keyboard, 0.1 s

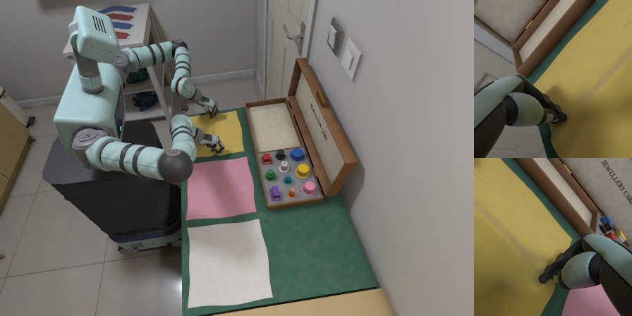R -156 872 699, 0 100 0, 99 0 13, 0, tips 9 49 99, 17 32 101, 3 54 103. L -178 870 902, 0 100 0, -99 0 -13, 0, tips 10 -45 103, 18 -38 104, 4 -47 106. Base. Camera 883, -5 80 60, 100 7 0

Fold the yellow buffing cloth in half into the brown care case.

R> d1 r1 thumb -1 -8 5 index 1 7 4 middle 1 4 1 L> a1 r2 thumb -1 8 6 index 1 -7 5 middle 0 -6 2
